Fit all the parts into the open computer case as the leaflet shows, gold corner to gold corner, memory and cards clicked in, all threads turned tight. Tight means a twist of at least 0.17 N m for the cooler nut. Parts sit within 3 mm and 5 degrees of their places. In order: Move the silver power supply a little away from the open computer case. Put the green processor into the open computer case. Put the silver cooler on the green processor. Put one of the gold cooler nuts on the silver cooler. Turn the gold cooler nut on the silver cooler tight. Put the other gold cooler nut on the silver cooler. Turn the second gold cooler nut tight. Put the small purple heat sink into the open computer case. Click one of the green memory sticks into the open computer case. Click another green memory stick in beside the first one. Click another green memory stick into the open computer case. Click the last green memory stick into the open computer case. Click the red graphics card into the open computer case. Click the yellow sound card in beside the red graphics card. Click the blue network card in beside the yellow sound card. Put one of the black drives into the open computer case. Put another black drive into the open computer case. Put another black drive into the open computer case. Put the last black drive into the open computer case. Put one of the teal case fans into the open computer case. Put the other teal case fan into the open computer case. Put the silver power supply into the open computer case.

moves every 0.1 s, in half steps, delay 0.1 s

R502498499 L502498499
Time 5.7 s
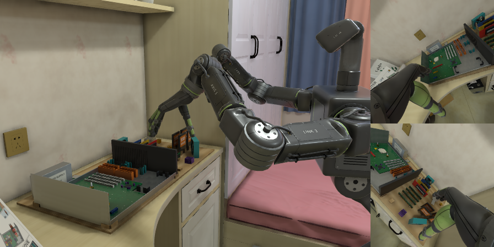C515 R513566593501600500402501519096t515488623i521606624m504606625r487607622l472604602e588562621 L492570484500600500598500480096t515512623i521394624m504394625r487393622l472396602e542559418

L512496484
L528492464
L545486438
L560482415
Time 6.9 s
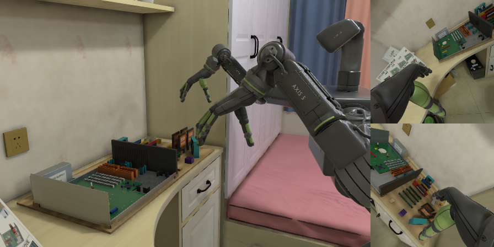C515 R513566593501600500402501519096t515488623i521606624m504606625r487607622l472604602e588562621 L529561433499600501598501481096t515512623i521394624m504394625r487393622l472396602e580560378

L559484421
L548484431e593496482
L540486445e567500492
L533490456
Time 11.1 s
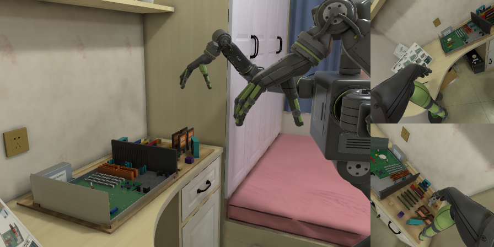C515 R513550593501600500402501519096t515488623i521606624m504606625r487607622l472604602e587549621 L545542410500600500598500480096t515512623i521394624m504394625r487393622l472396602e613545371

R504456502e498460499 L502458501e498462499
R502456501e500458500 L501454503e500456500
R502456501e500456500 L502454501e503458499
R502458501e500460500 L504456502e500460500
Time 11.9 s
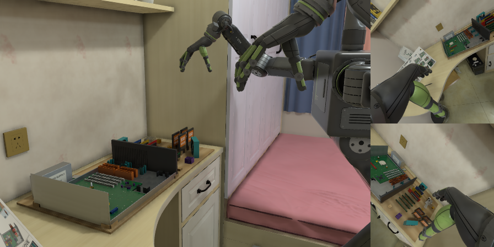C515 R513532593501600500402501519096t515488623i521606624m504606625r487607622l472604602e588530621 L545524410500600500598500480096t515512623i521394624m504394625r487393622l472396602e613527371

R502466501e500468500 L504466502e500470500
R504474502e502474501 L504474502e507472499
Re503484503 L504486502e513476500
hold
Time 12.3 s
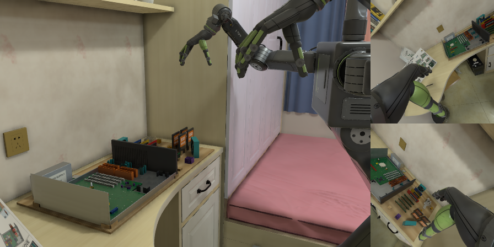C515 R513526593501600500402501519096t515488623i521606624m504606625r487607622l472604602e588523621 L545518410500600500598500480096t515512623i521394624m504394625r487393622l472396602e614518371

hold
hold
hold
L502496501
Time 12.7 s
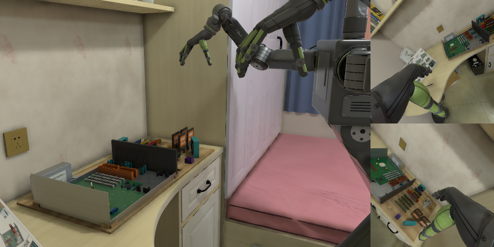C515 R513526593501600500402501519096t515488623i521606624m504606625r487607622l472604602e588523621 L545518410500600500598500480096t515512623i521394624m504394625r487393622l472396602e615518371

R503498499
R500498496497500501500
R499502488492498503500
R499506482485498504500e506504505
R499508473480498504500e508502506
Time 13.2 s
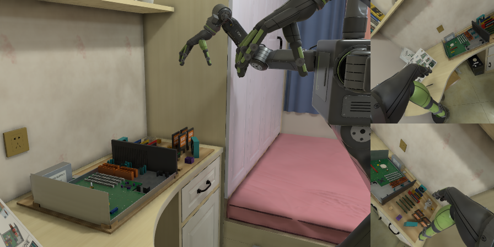C515 R512527591499600496402500518096t515488623i521606624m504606625r487607622l472604602e589524622 L545518410500600500598500480096t515512623i521394624m504394625r487393622l472396602e615518371

R498508466476496504500e508504506
R500510458470496504500e510508507
R502510453463498503500e512512508
R504506444457498502500e514512509
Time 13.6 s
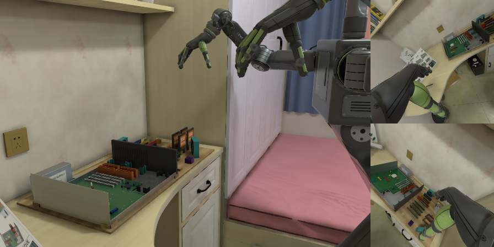C515 R511529583497598479401501516096t515488623i521606624m504606625r487607622l472604602e590525623 L545518410500600500598500480096t515512623i521394624m504394625r487393622l472396602e615518371

R508502440450500499500e517512510
R512498435443502496500e521510512 Le497502501
R515490434437502493500e523514513
R517482435430506490500e525514514
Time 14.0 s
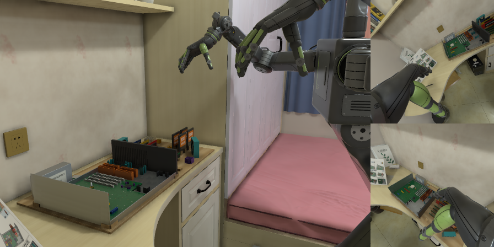C515 R512529568498584445401507515096t515488623i521606624m504606625r487607622l472604602e594527625 L545518410500600500598500480096t515512623i521394624m504394625r487393622l472396602e615518371

R519470440423508485500e528510515
R519466449419510476500e527516513
R516454461414514471500e531512514
R511448476410518465500e533510515
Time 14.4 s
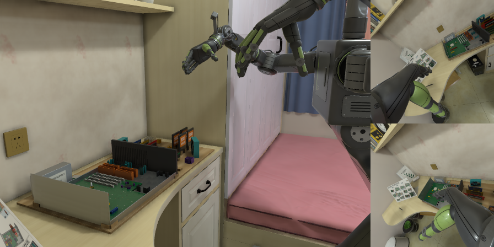C515 R516522553501541409404528511096t515488623i521606624m504606625r487607622l472604602e599530628 L545518410500600500598500480096t515512623i521394624m504394625r487393622l472396602e615518371

R502440492405520458500e526514510
R490432508398522453500e523512508
R477428522394522449500e514510504
R465432537389518444500e503512499
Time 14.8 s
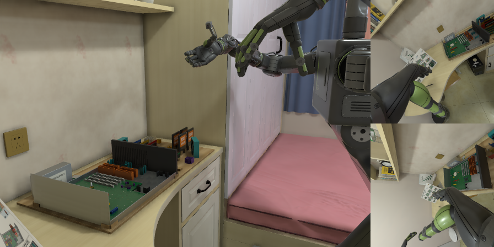C515 R515507550488471405419558493096t515488623i521606624m504606625r487607622l472604602e605532630 L545518410500600500598500480096t515512623i521394624m504394625r487393622l472396602e615518371

R461436546387514444500e494512495
R458450553387512444500
R458466558388508446500
R458486562386504445500
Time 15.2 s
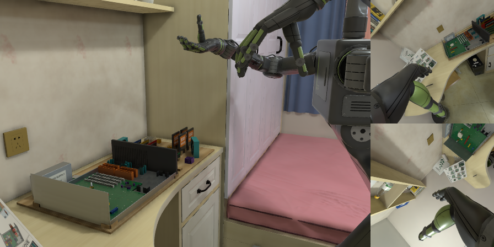C515 R505491561453422458443563446096t515488623i521606624m504606625r487607622l472604602e605535630 L545518410500600500598500480096t515512623i521394624m504394625r487393622l472396602e615518371

R458508562386504447500e483512490
R463526560387504450500e484508491
R470544555388504453500e486508491
R476560548389506453500e486508491
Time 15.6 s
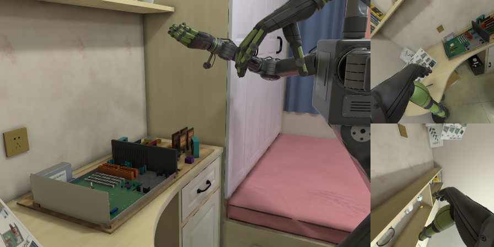C515 R494494577423442525459517411096t515488623i521606624m504606625r487607622l472604602e601537628 L545518410500600500598500480096t515512623i521394624m504394625r487393622l472396602e615518371

R482574538391510454500e484508491
R493582530394514458500e488508492
R503588521399518460500e487512490
R511592514406522461500e487510490
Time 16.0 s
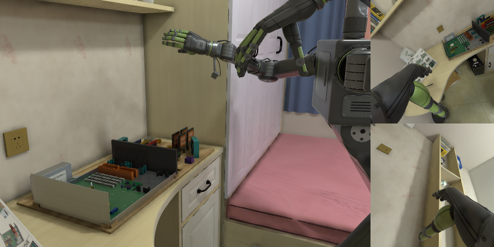C515 R489515588418515554445455429096t515488623i521606624m504606625r487607622l472604602e598540625 L545518410500600500598500480096t515512623i521394624m504394625r487393622l472396602e615518371

R520592509412526462500e490506493
R530592507418532462500e492504494
R539590502426536464500e492506494
R544582500436538466500e494504495
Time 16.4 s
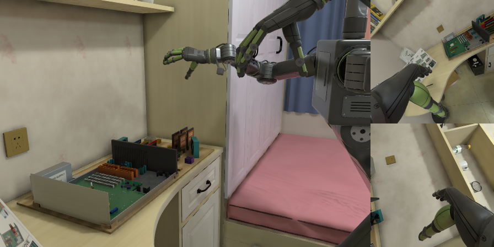C515 R494536589438565544422443473096t515488623i521606624m504606625r487607622l472604602e596541624 L545518410500600500598500480096t515512623i521394624m504394625r487393622l472396602e615518371

R549576498445538466500e494504495
R552566497452538469500e495504496
R553558496461536471500e495506496
R551548495466534473500e494502495
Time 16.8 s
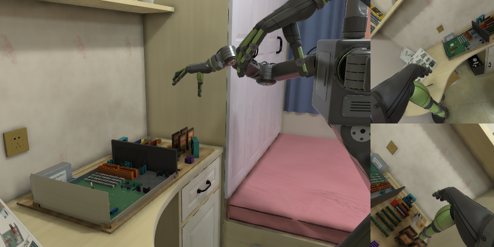C515 R507556587471593520409466524096t515488623i521606624m504606625r487607622l472604602e595542623 L545518410500600500598500480096t515512623i521394624m504394625r487393622l472396602e615518371

R548540496473532477500e494502495
R544532496479528479500e494502495
R538526498484524482500e495504496
R534520498487520485500e498498499
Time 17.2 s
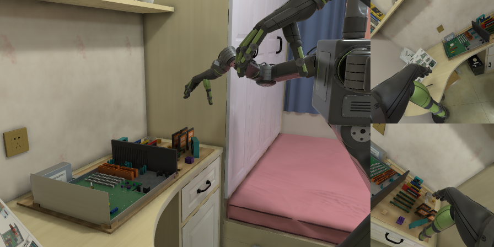C515 R516564585489599507413487547096t515488623i521606624m504606625r487607622l472604602e595543622 L545518410500600500598500480096t515512623i521394624m504394625r487393622l472396602e615518371

R529514500491516487500
R522508501495512491500
R513504500496508494500
hold
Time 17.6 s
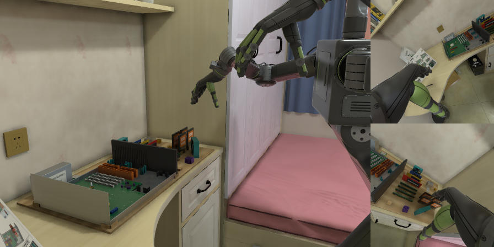C515 R523568585499600501420499559096t515488623i521606624m504606625r487607622l472604602e594543622 L545518410500600500598500480096t515512623i521394624m504394625r487393622l472396602e615518371

R504500502
hold
hold
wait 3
R505496504
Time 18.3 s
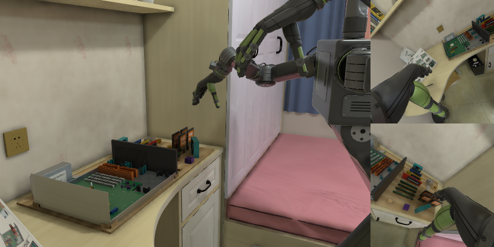C515 R523569584500600500420500560096t515488623i521606624m504606625r487607622l472604602e594543622 L545518410500600500598500480096t515512623i521394624m504394625r487393622l472396602e615518371

hold
hold
hold
B502501501
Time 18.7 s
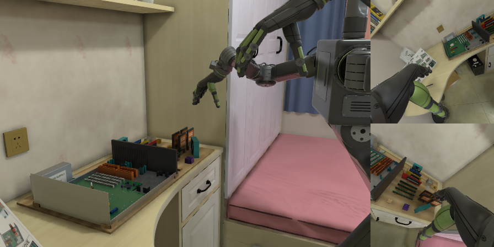C515 R523568585500600500420500560096t515488623i521606624m504606625r487607622l472604602e594543622 L545518410500600500598500480096t515512623i521394624m504394625r487393622l472396602e615518371

B507503505
B515506510
R496500498 B523509515
B531512520
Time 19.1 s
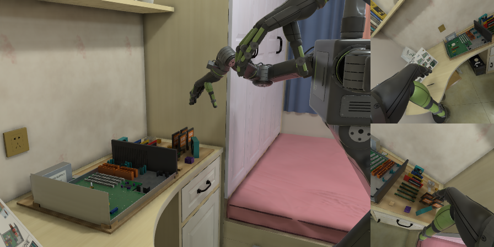C515 R516568581500600500418500558096t515488623i521606624m504606625r487607622l472604602e585543620 L543517407500600500599500483096t515512623i521394624m504394625r487393622l472396602e612518369

B537515524
B543518528
B548520531
B552521534
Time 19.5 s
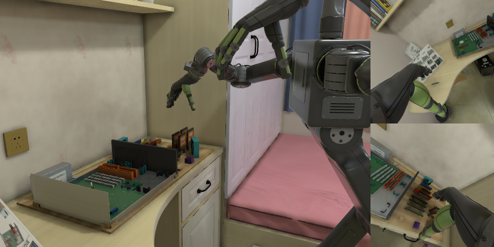C515 R493568568500600500414500552096t515488623i521606624m504606625r487607622l472604602e564543614 L532517397500600500600500490096t515512623i521394624m504394625r487393622l472396602e606518365

B554523536
B557524538
B558525538
B558524538
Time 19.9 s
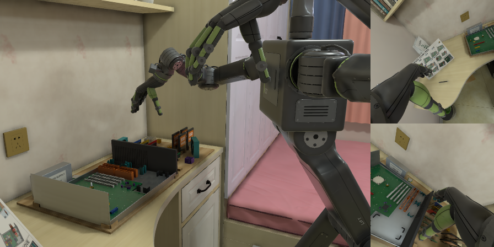C515 R460568546500600500409500542096t515488623i521606624m504606625r487607622l472604602e527543600 L519518380500600500600500502096t515512623i521394624m504394625r487393622l472396602e596518357

B557524538
B555523537
B552522534
B548520531
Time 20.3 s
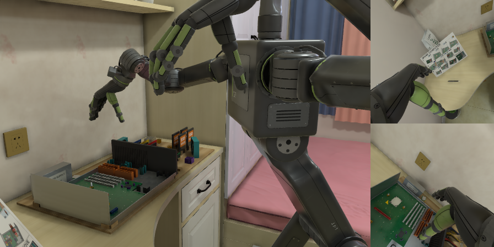C515 R426568516500600500405500530096t515488623i521606624m504606625r487607622l472604602e481543575 L505518359500600500599500514096t515512623i521394624m504394625r487393622l472396602e585518345

B542517528
B536515524
B530512520
B524509515
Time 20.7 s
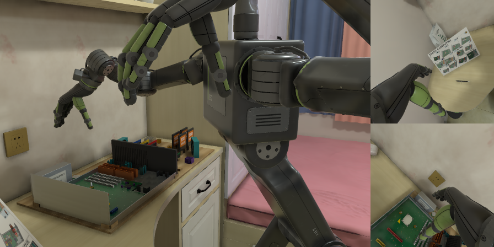C515 R408568496500600500403500522096t515488623i521606624m504606625r487607622l472604602e458543560 L499518345500600500598500522096t515512623i521394624m504394625r487393622l472396602e579518338

B516506510
B508503505
hold
hold
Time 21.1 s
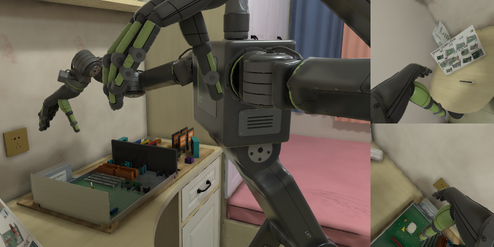C515 R404568491501600500402500520096t515488623i521606624m504606625r487607622l472604602e453543555 L497518342500600501597500524096t515512623i521394624m504394625r487393622l472396602e578518336

hold
hold
hold
hold
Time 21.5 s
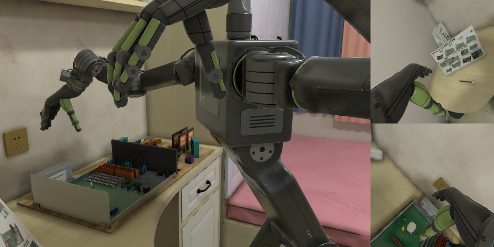C515 R404568491500600500402500521096t515488623i521606624m504606625r487607622l472604602e453543555 L498518343500600500597500524096t515512623i521394624m504394625r487393622l472396602e578518336

hold
hold
hold
E493502
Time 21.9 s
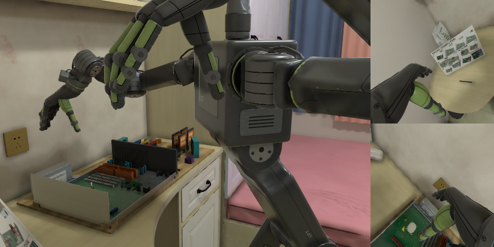C515 R404568491500600500402500520096t515488623i521606624m504606625r487607622l472604602e452543555 L498518342500600500597500524096t515512623i521394624m504394625r487393622l472396602e577518336

E473508
E444517
E412527
E384536
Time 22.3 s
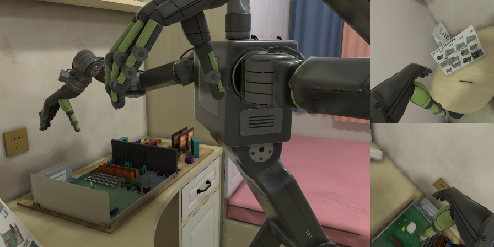C515 R404568491500600500402500520096t515488623i521606624m504606625r487607622l472604602e452543555 L498518342500600500597500524096t515512623i521394624m504394625r487393622l472396602e577518336

E362543
E348548
E343549
E347548
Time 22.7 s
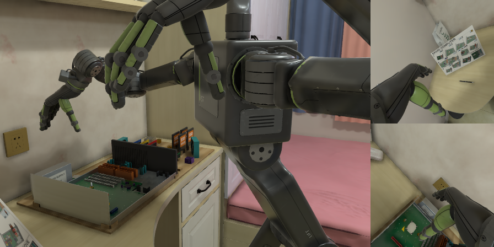C515 R404568491500600500402500520096t515488623i521606624m504606625r487607622l472604602e452543555 L498518342500600500597500524096t515512623i521394624m504394625r487393622l472396602e577518336

E360544
E381537
E409528
E443517
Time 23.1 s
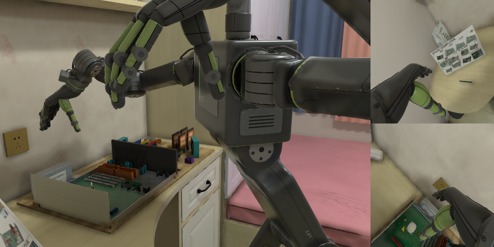C515 R404568491500600500402500520096t515488623i521606624m504606625r487607622l472604602e452543555 L498518342500600500597500524096t515512623i521394624m504394625r487393622l472396602e577518336

hold
hold
hold
hold
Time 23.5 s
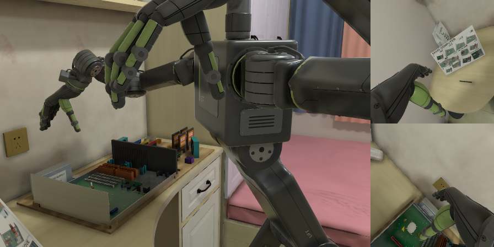C515 R404568491500600500402500520096t515488623i521606624m504606625r487607622l472604602e452543555 L498518342500600500597500524096t515512623i521394624m504394625r487393622l472396602e577518336

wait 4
Ri501500500r500487501l500497502
Ri502500500m501500500r500460494l502476507
Ri502500500m502500500r502439468l506444494
Rm502500500r503449451l507439465
Rr502475453l504462454
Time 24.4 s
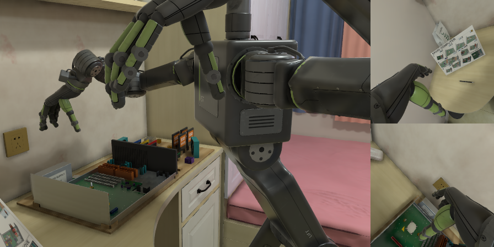C515 R404568491500600500402500521096t515488623i523605624m505606625r488552604l476561605e452543555 L498518342500600500597500524096t515512623i521394624m504394625r487393622l472396602e577518336

Rr501495474l501490464
Rl500500488
Rt500502501i501497501m500498500r500500497l501501495
R494512512500502500500t500512501i501485501m500488500
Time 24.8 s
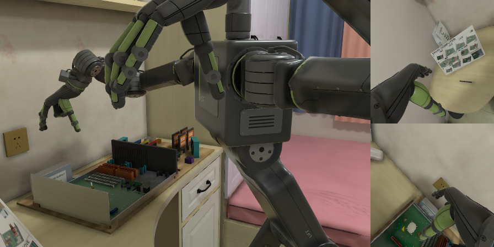C515 R404568491500600500402500521096t515488623i523606624m506606625r490540567l478538562e452543555 L498518342500600500597500524096t515512623i521394624m504394625r487393622l472396602e577518336

R483530524500506500500
R470552541500510500500t500513501i500489500m500488500
R457570553498514501500t500512500i500490500m500488500
R453582561498516501500t500513500i500490500m500488500
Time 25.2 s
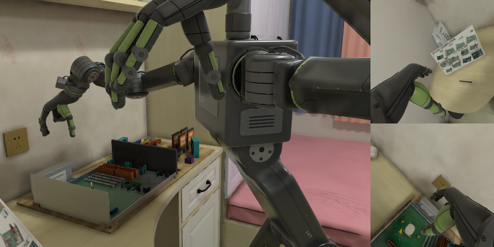C515 R399577497501600500403501526075t515502625i524590626m506593625r490540566l479539560e456547559 L498518342500600500597500524096t515512623i521394624m504394625r487393622l472396602e577518336

R451584562500516500500t500502500i499500500m500499500
R451582562500514500500t501520498i499491499m500491498r500501498l500500498
R455578557500514503500t500501500i500499500m500498500r500501500l500500499
R462566550500512503500t501525496i499486499m500486498r500500499l500500498e508514501
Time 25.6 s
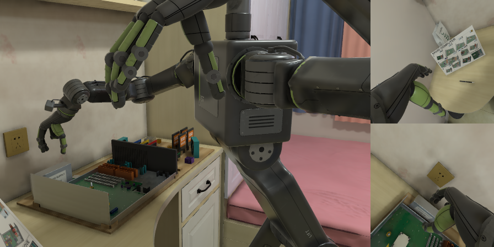C515 R388596511501600500407501537050t516517624i523581625m506582625r490540565l479539559e460552561 L498518342500600500597500524096t515512623i521394624m504394625r487393622l472396602e577518336

R469554539500510500500t499494500i500501500m500499501r500500501l500500501e502508496
R478538528500508500500
R489524515
R496512508500502503500
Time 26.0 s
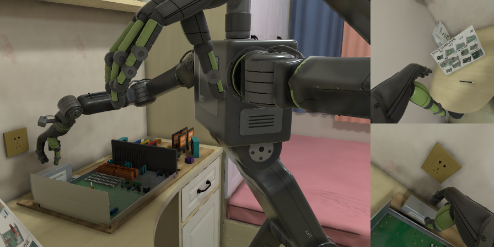C515 R381607518501600499410501543048t515516624i523579625m506579625r490540566l478539560e460553560 L498518342500600500597500524096t515512623i521394624m504394625r487393622l472396602e578518336

hold
hold
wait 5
R502496499
hold
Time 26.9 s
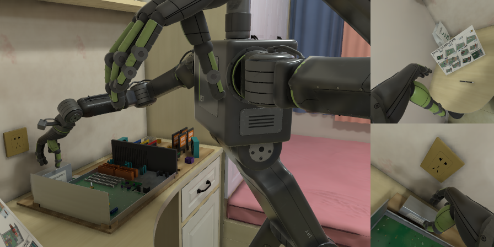C515 R381608519500600499410500544052t515513624i523580625m506580625r490540566l478539560e460554560 L498518342500600500597500524096t515512623i521394624m504394625r487393622l472396602e578518336

hold
R503514500502500499500
R503528500
R503530500
